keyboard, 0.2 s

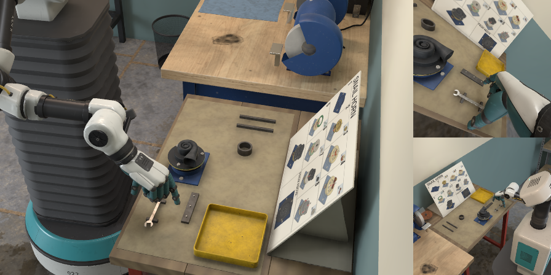R -126 954 893, 1 100 0, 95 -1 -30, 67, tips 15 -9 124, 15 103 124, 6 43 74, -10 40 66, -21 39 59. Base. Camera 1010, 0 65 76, 100 0 0

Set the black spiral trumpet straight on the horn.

> d15 r19 w33 q11 x11 thumb 0 2 0 index 0 -4 0
